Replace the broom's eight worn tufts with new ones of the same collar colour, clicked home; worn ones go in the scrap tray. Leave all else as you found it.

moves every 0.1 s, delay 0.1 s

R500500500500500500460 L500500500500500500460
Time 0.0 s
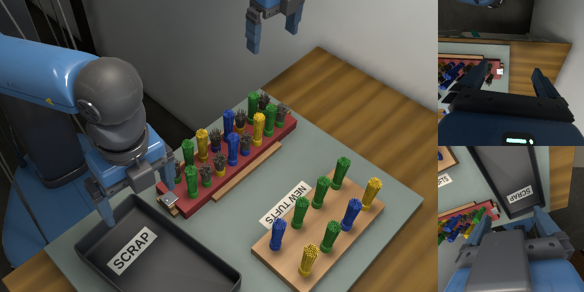C552 R470647340500600500420500440094e400595379 L528647437500600500580500560094e456613463

R499500501500499500460 L500500499500499500460
R498499503500497500460 L499499498499497499460
R496500508499493499500 L498500496498493498500
R494500512499490499460 L497500493497489497460
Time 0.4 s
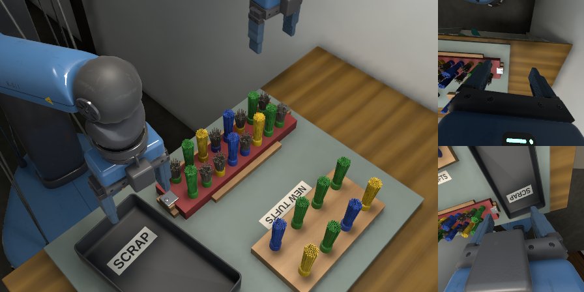C552 R469647342501600499423500436067e398597380 L527647436501600499577500564067e455613464

R491501515499487499466 L496500491496486497467
R491500518498484498500 L495501490496484496500
R492501520498483498500 L494501489497483496500
R492501521498483498500 L492501488498482497500
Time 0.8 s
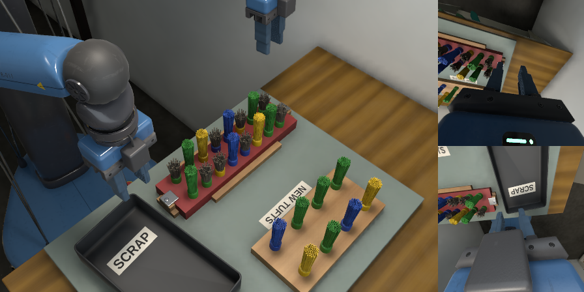C552 R465647349503600497440500420033e392602385 L525648431508600495559500580034e451614465

R493501522499482498500 L492500487498482498500
R494502522499482498500 L491501486499482498500
R495501523499483498500 L490501486500482499500
R495501524499483497500 L489501485500482500500
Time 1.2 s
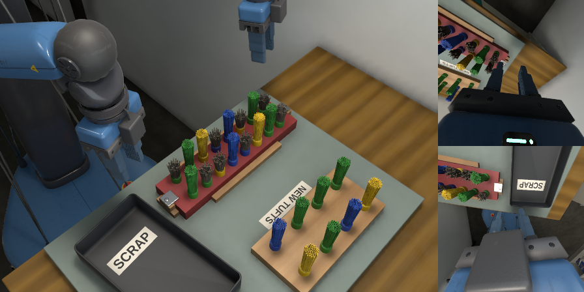C552 R463648359508600497463500407033e386607391 L521648425512599496535500594034e448615465

R496501524500483497500 L488501485500482501500
R497501525500483498500 L487501485500481502500
R498501526500482498500 L486501484500481502500
R499501526500482497500 L485501483500482503500
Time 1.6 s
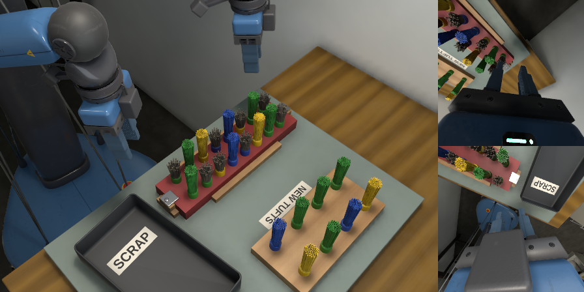C552 R461649372513599499493500400033e381609396 L514649418510599500504500600034e447615463

R499501527500483497500 L484501482499483505500
R500501527500483497500 L483501482499483506500
R501501528501483498500 L481501482499483506500
R501501529501483498500 L481500481498482506500
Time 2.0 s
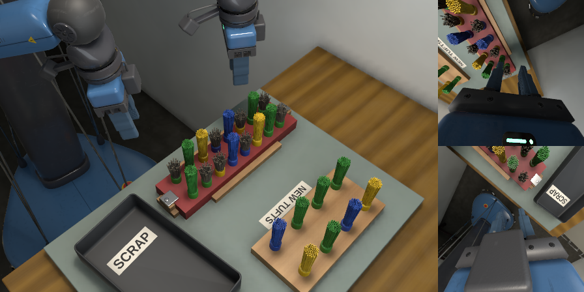C552 R462649384516599503519500402033e377611400 L507649410502600500477500597034e448614460

R501501530501483497500 L481500480497483507500
R502500530501482497500 L481501480497484508500
R503500531501482498500 L480501480497484509500
R504501532501483498500 L480501480496484509500
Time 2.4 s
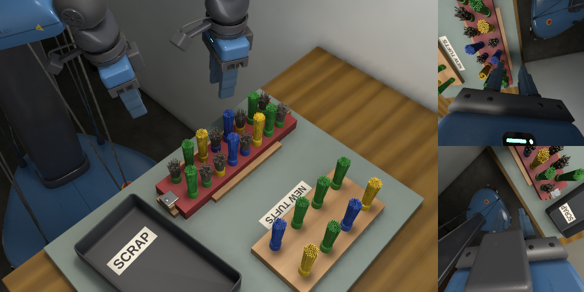C552 R463649397519598509545500411033e375612403 L498650401490599495454499589034e449614458

R504501529502485498500 L482500481495485508500
R504501526502486498500 L484500483495487507500
R504500520501489498500 L487500486496491505500
R502500513501493499500 L491500490497494504500
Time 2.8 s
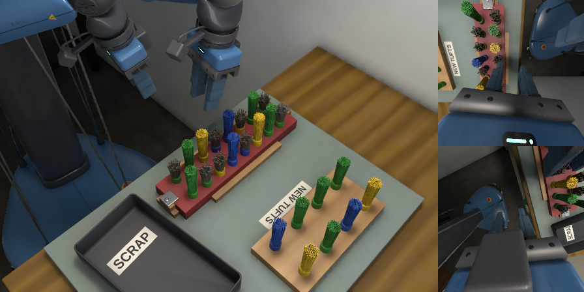C552 R465650408519597514561500421033e376612405 L491650394482597487439500579034e449614457

R501499507501496500500 L495499495498496502500
R501499503
L499500500
R500500500
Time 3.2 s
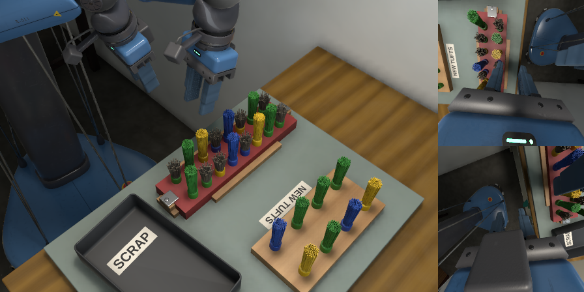C552 R465650409519597515563500422033e377611405 L490650393481597485437500578034e448614458

hold
B502501500
B506505502
B512510504
B517515505
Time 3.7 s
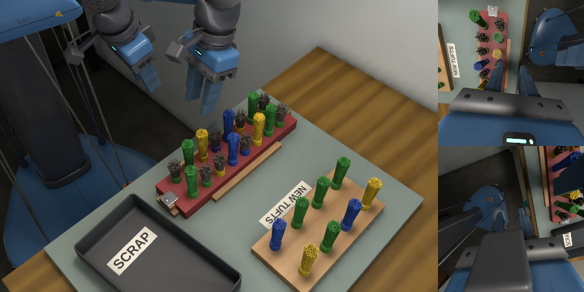C552 R469649409519597515563500423033e380611404 L494649393482597485437500577034e451614457

B523519506
B527523508
B531525509
B533527510
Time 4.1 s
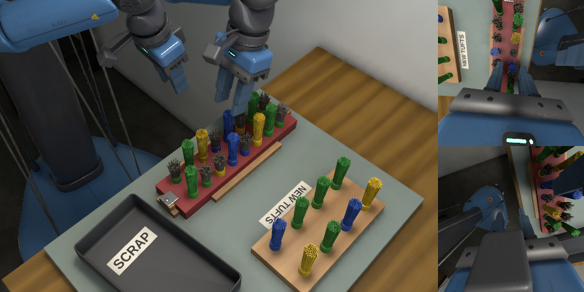C552 R484650407518597516565500424033e396611401 L510650392482597485435500576034e466614456

B535529511
B536530511
B536530511
B535530511
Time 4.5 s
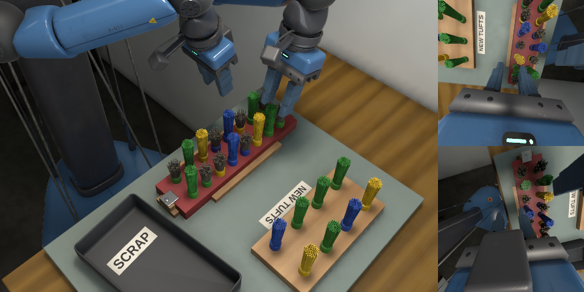C552 R506650406518597517568500426033e418611396 L532650392482597484432500574034e486614454

B533528510
B531526509
B527522508
B523519507
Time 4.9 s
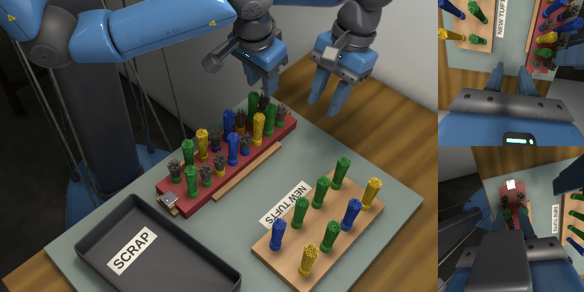C552 R525650406517597517570501428033e437611393 L552650392483597484430500572034e504614453

B518515505
B513510504
B507505502
hold
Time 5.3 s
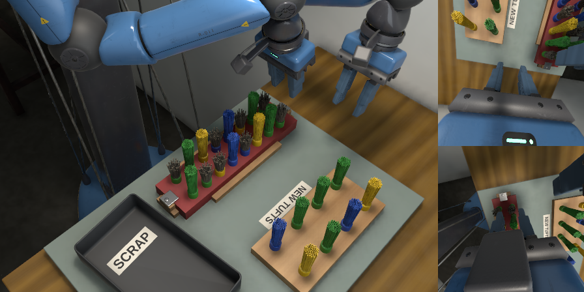C552 R533650405517597517571501429033e445611392 L560650392483597483429500571034e511614452

hold
hold
hold
hold
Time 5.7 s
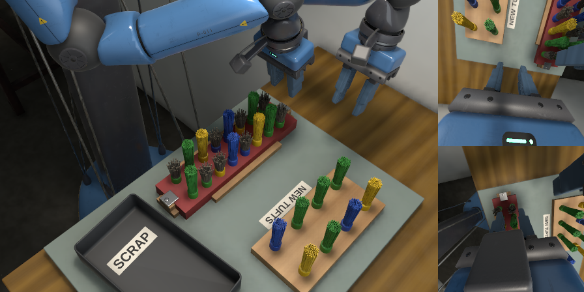C552 R532650406517597517570500429033e445611392 L559649392483597483430500571034e511614452

hold
R501499500 L501499500
R499495500e500495500 L499494500e500495500
R499491500e500491500 L499491500e500491500
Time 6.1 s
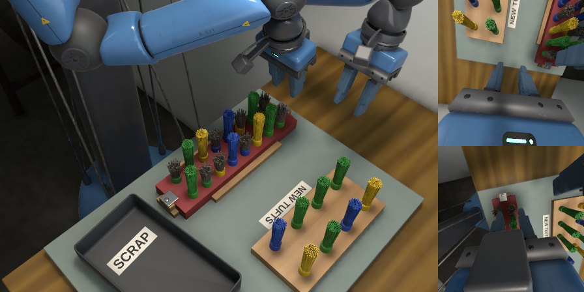C552 R533648405517597517570500429033e445611392 L560648392483597483429500571034e511613452

R499493500e500493500 L499493500e500493500
hold
hold
hold
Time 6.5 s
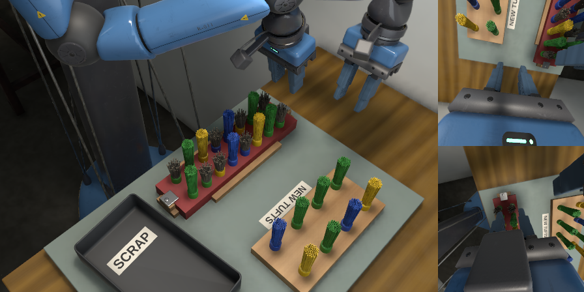C552 R533647405517597517570500429033e445609392 L559647392483597483430500571034e511611452

L500500500
hold
R500502501 L500503501
R500506502 L500508503
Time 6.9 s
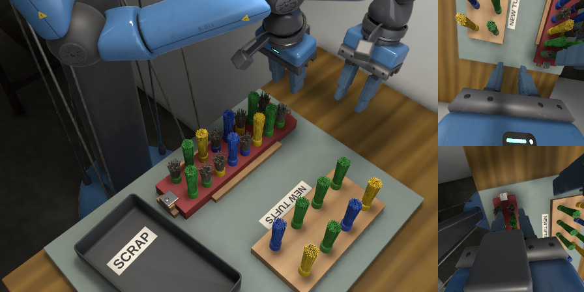C552 R533648406517597517570500429033e445609392 L560648393483597483430500571034e511611452

R501514502 L500518503
R501523501 L500529501499500501500
R500531501 L500539500498500501500
R500536500 L500546500498500501500
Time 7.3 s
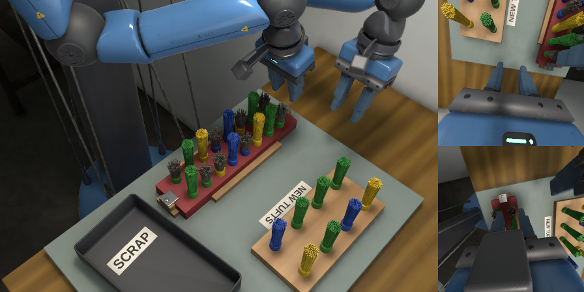C552 R533659406517597517570501429033e444609392 L560663393482597482430500571034e509612454

R499535500 L499546500498500501500
R499529500 L499541500498500501500
R500521500 L500531500499500501500
R500513500500500500467 L500519500
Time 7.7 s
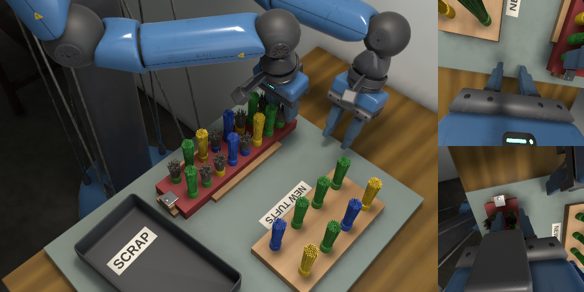C552 R533670406517597517571500429033e443610392 L559678393480596480430500571034e510612454

R500507500 L500511500
L500508500
L500507500
L500506499
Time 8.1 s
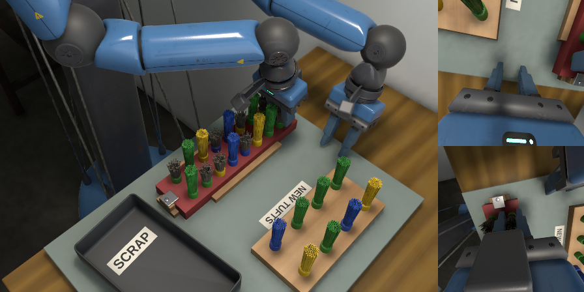C552 R533672406517597517571501429023e444609392 L559682393480596480430500571034e510612454

L500507499
L499509499
R500497500
R500493499
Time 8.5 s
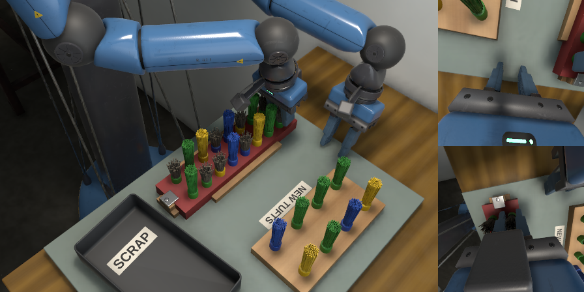C552 R533672407517597517571500429022e444609392 L559682393480596480430500571034e510612454

R501489499
R502484499
R502474499 L499508499
R501463499 L499505499
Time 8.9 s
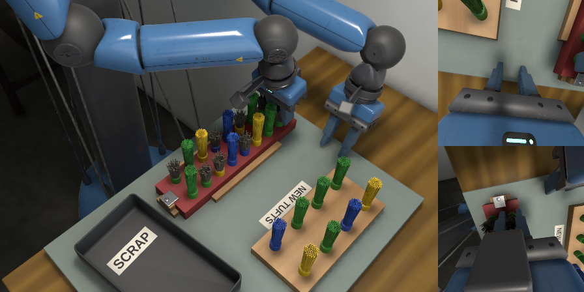C552 R533667406517597517571500429022e444609392 L559682393480596480430500571034e510612454

R500464499500500500500 L499498499
R501458499 L499489499
R498460492 L501474499
R491470481 L500461500
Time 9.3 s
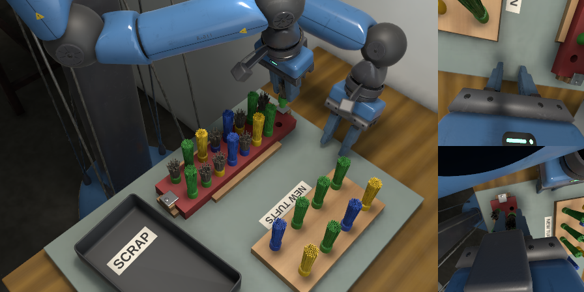C552 R533650405517597517571500429022e444609392 L560677392480596480430500571034e509612454

R483483468 L499454500
R478493457 L498452499
R477499452 L495458491
R477501451 L492469480
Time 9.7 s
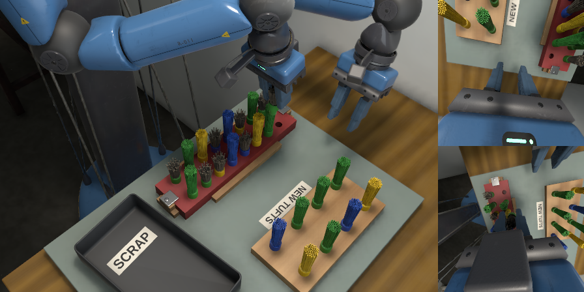C552 R524645388517597518571500429022e438611388 L558657391480596480429500571034e510612454

R477501450 L488481468501500500500
R477500450 L484492458501500499500
R476500451 L481498454501500499500
R476500450 L480500453501500499500
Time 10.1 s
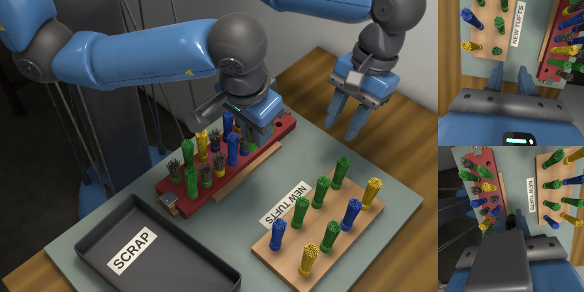C552 R513645366517597518571500429022e433612385 L552652374481596481430500571034e512610446

R476501450 L482501456501500499500
R477501451 L484503461
R477503451 L489506472500500499500
R478507451 L494508485
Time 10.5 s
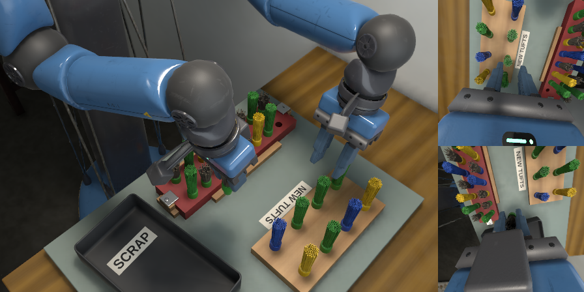C552 R501647342517597518571500429022e432612381 L544654357483597483430500571034e514607436

R480513456 L497506494
R482519463 L499502498
R487518472
R492512482
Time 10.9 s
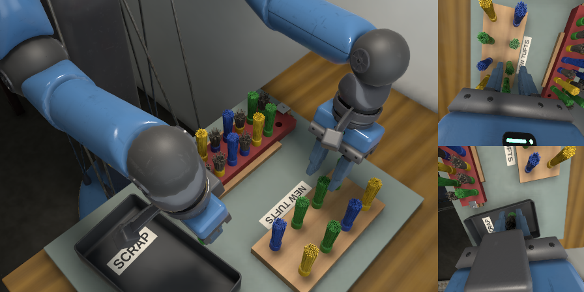C552 R494653328517597518571501429022e432611376 L544655356483597483430500571034e514607435

R496506491
hold
R500500500
hold
hold
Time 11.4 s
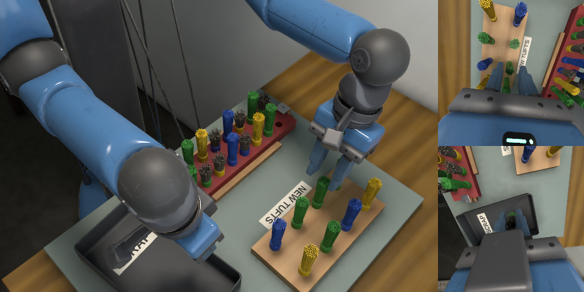C552 R493655326517597517571500429022e432611375 L544655356483597483430500571034e514607435

R500500500
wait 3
R500504500 L499503500
R500511500 L499509500
R500521500 L500518500
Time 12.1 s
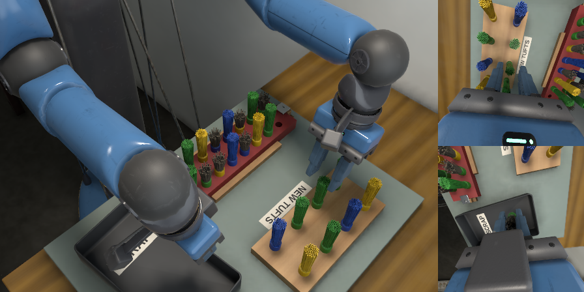C552 R493657325517597517571500429022e432611375 L544657356483597483430500571034e514607435

R500528500 L501525500
R500530501 L500528501
R500528500 L500526501
R500521500 L500520500
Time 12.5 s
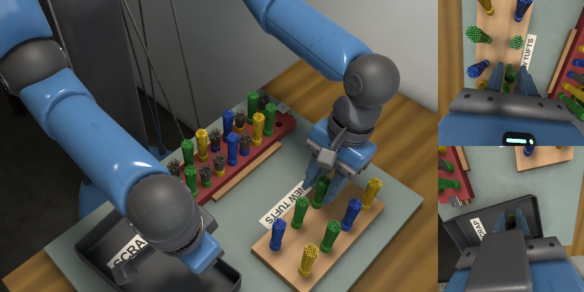C552 R494670326517597517571501429022e431611376 L544669356483597483430500571034e514607435

R499512500500500499511 L500512500500500500466
R499505500 L500505500
L500502500
hold
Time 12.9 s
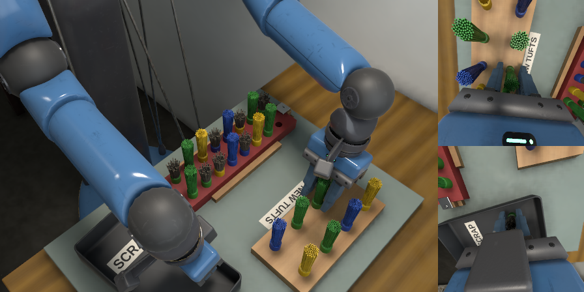C552 R493673325518597518571500429032e431611376 L544672356483597483430500571034e514607435

hold
R500500501
R500499501 L500499500
R500496500 L499495500
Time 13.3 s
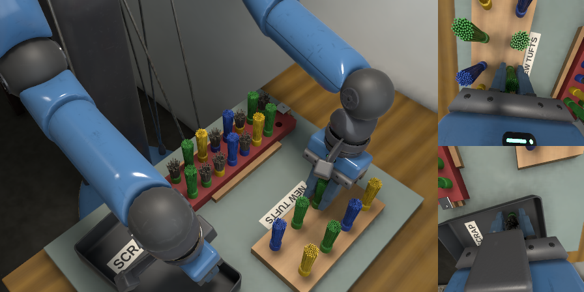C552 R493673326518597517571500429033e431611376 L544672356483597483430500571023e514607435

R500491500 L499489500
R500483500 L500480501
R500475501 L500472500
R501468503 L500462500
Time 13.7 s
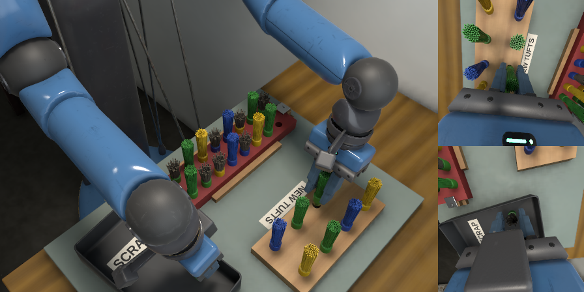C552 R493666326518597517571500429033e431611376 L544664356483597483430500571023e514607435

R502464507 L500455501
R505469516 L498457508
R508479525 L494466518
R511489533 L490479532
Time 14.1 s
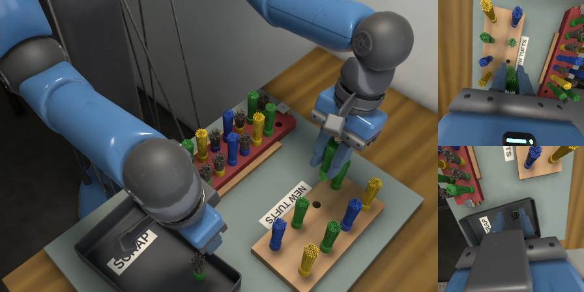C552 R496653334518597517571500429033e431611378 L542645361483597483430501571023e513608437

R513496539 L487491543
R514499542 L485498549
R514499542 L485500551
R513499541500500500500 L485500550
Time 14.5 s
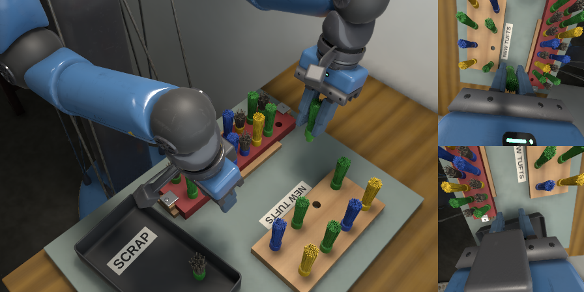C552 R502652350517597517571500429033e428612384 L537644380483597482430501571023e505612453

R513500540 L485501548
R514500539 L486501544
R513500538 L488501538
R511500534 L492500526
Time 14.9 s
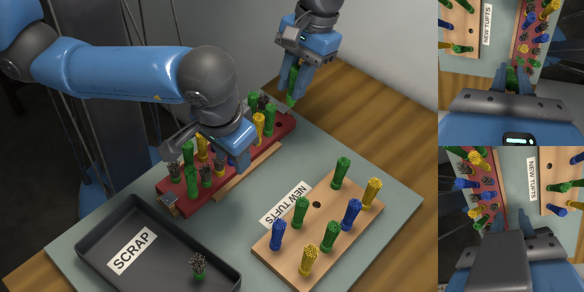C552 R509652369517597517571500429033e426613388 L531644401483597483430500571023e494613468

R509500527 L496500515
R506500518 L498500507
R504500510
R502500504
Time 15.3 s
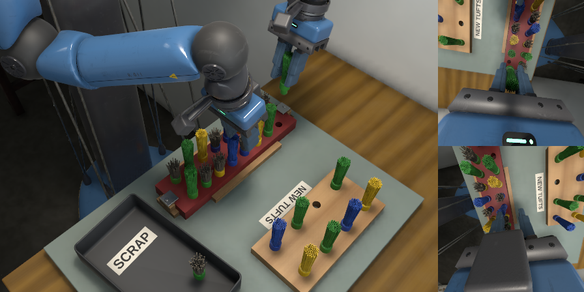C552 R511652376517597517571500429033e426613389 L530644404483597483430500571023e491613471

hold
L500500500
hold
hold
L500505500
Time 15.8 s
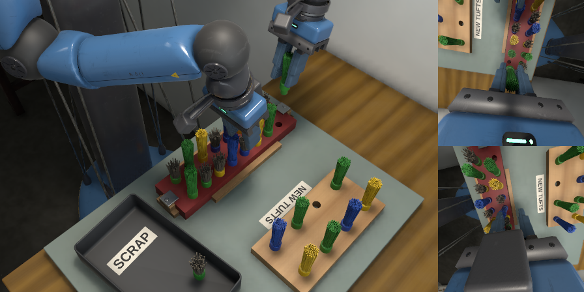C552 R511652376517597517571500429033e426613389 L530644404483597483430500571023e491613471

L499513501
L499523501
L500532500
L500537500
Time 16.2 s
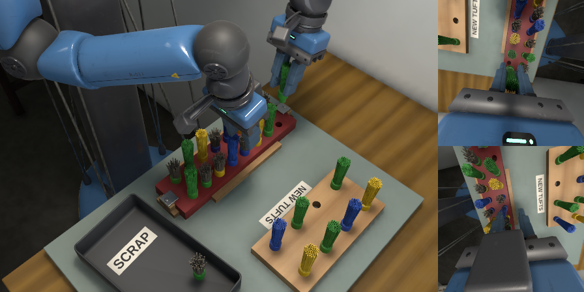C552 R511652376517597517571500429033e426613389 L530656404482597483430500571023e490612473

L500536501
L500528500
L500518500
L500512500
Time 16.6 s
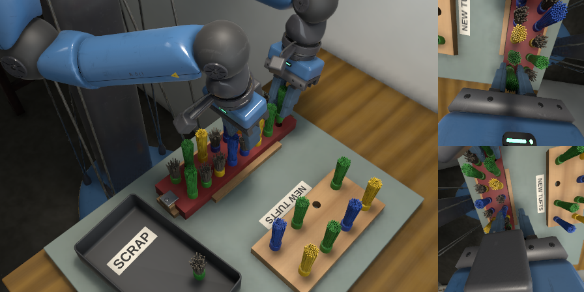C552 R511652376517597517571500429033e426613389 L530667404483597483430500571023e488612475

L500508500
L499504500
hold
hold
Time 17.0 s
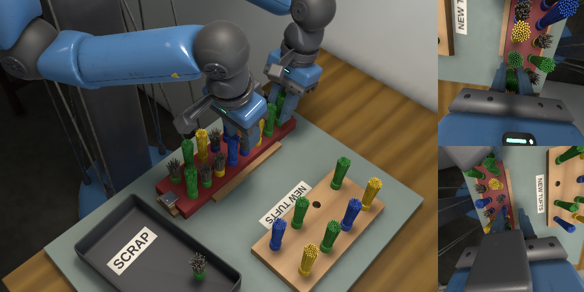C552 R511652376517597517571500429033e426613389 L530669404483597483430500571023e488612475

hold
L500503500
L500507500
L500509500
L500508500
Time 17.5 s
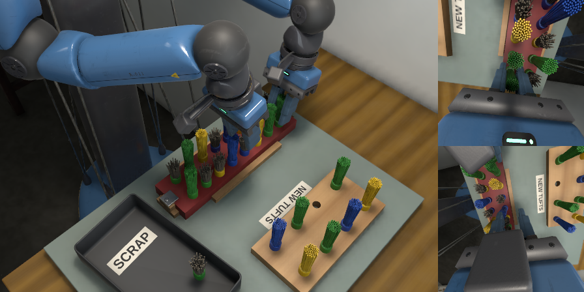C552 R511652376517597517571500429033e426613389 L530671404483597483430500571023e488612475

L499508500
hold
hold
L500509500
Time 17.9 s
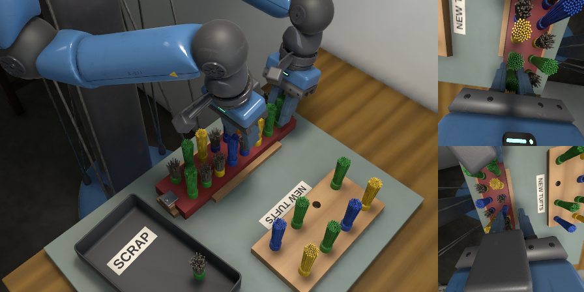C552 R511652376517597517571500429033e426613389 L530671404483597483430500571023e488612475

L500510500
L499511500
L499512500
hold
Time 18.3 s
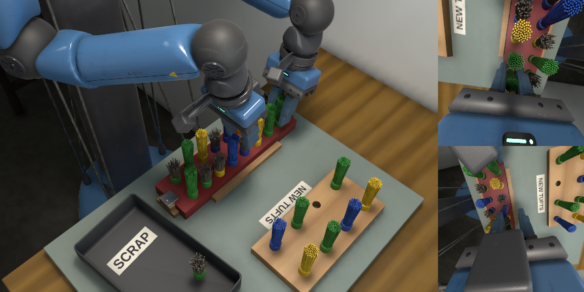C552 R511652377518597517571500429033e426613389 L530671403483597482430501571023e489612474

R502500499
hold
hold
L499513500
L499515500
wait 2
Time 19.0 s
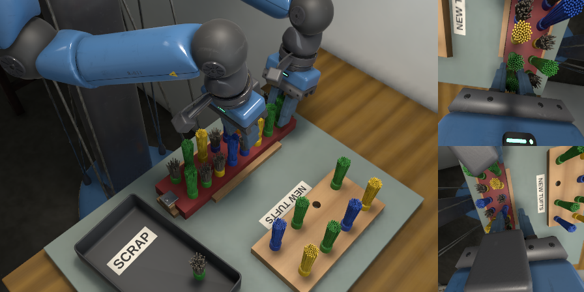C552 R511652377517597517571500429033e426613389 L530671404482597482430500571023e489612474

hold
hold
L499506501
L500499501
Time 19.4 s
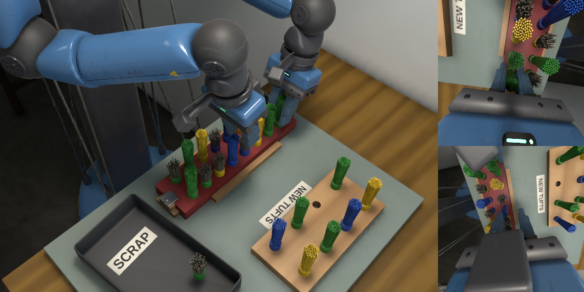C552 R511652377517597517571500429033e426613389 L530671404482597482430500571023e488612474

L499498501
hold
hold
hold
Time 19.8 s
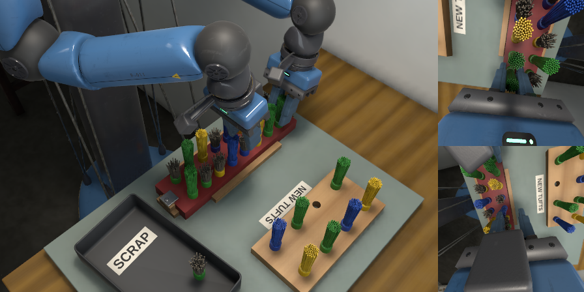C552 R512652376517597517571500429033e427613389 L530671404483597482430500571023e488612475

L499499500500500500500
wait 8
L499499500500500500510
hold
hold
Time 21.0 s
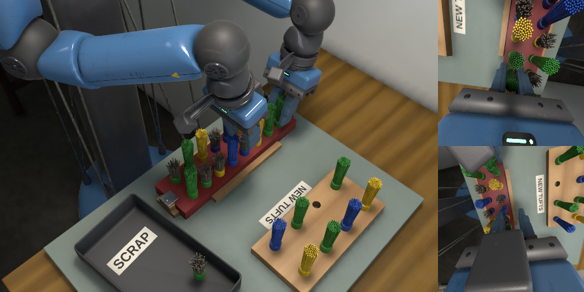C552 R511652376517597517571500429033e426613389 L530671404483597482430500571023e488612475

hold
L500500500
hold
L501498500
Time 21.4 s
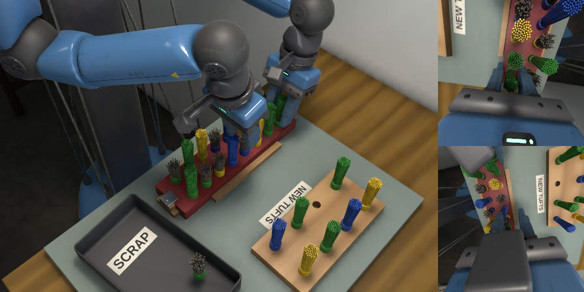C552 R511652376517597517571500429033e426613389 L530671404483597482430500571033e488612475

L500493501
L499485501501500500500
L499474500
R500500501 L500466499
